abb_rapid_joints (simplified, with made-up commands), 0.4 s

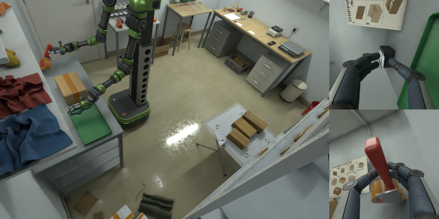R joints 28 10 61 111 -80 -21, 662 -326 208, 98 9 19, 12 -97 -20, 16, tips 0 -16 144, 12 14 146, -12 19 147. L joints 19 12 75 14 -55 -23, 715 371 122, 97 1 -26, -26 -2 -97, 19, tips 0 19 146, 12 -17 146, -12 -18 147. Torso joints 715. Base. Camera 788 1367 1333, -47 -43 -77, -80 58 16
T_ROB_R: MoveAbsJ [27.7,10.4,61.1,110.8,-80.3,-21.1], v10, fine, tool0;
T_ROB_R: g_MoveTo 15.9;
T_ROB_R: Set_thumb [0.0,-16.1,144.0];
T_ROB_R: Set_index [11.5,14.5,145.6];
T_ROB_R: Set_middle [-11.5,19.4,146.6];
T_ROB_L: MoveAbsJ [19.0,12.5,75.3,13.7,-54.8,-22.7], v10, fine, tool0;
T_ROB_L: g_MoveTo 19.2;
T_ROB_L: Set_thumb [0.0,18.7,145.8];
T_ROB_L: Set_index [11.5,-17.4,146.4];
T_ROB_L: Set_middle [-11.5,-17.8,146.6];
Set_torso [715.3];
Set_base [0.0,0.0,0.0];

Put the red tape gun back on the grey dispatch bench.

T_ROB_R: MoveAbsJ [28.0,7.7,69.3,92.1,-72.4,-1.1], v200, fine, tool0;
T_ROB_R: g_MoveTo 1.3;
T_ROB_R: Set_thumb [0.0,15.2,126.5];
T_ROB_R: Set_index [11.5,-6.7,136.3];
T_ROB_R: Set_middle [-11.5,-13.3,129.8];
T_ROB_L: MoveAbsJ [19.0,13.0,74.5,12.9,-54.5,-22.4], v10, fine, tool0;
T_ROB_L: g_MoveTo 19.7;
T_ROB_L: Set_thumb [0.0,19.0,145.8];
T_ROB_L: Set_index [11.5,-17.5,146.4];
T_ROB_L: Set_middle [-11.5,-18.1,147.0];
